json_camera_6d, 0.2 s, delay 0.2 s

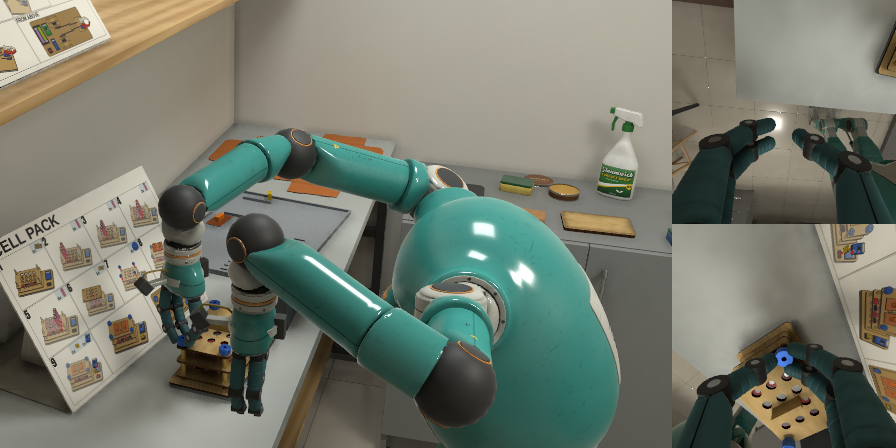R -255 187 1395, -6 91 41, -68 -34 65, 7, tips 0 -15 144, 12 11 145, -12 7 145. L -113 235 1132, -6 91 42, 14 -40 90, 17, tips 0 18 145, 12 -17 146, -12 -17 147. Base. Camera 858, 6 -91 -41
{"right": {"position": [-0.255, 0.187, 1.395], "rotation": [-0.732, 0.240, -0.638, -0.679, -0.341, 0.650], "gripper": 0.007, "thumb": [0.000, -0.015, 0.144], "index": [0.012, 0.011, 0.145], "middle": [-0.012, 0.007, 0.145]}, "left": {"position": [-0.113, 0.235, 1.132], "rotation": [-0.988, -0.112, 0.106, 0.142, -0.405, 0.903], "gripper": 0.017, "thumb": [0.000, 0.018, 0.145], "index": [0.012, -0.017, 0.146], "middle": [-0.012, -0.017, 0.147]}, "base": [0.000, 0.000, 0.000]}

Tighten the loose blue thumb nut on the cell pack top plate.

{"right": {"position": [-0.255, 0.187, 1.395], "rotation": [-0.704, 0.258, -0.661, -0.708, -0.329, 0.625], "gripper": 0.017, "thumb": [0.000, -0.022, 0.144], "index": [0.012, 0.018, 0.146], "middle": [-0.012, 0.015, 0.146]}, "left": {"position": [-0.114, 0.235, 1.132], "rotation": [-0.988, -0.111, 0.106, 0.142, -0.405, 0.903], "gripper": 0.018, "thumb": [0.000, 0.018, 0.145], "index": [0.012, -0.017, 0.146], "middle": [-0.012, -0.016, 0.147]}, "base": [0.000, 0.000, 0.000]}
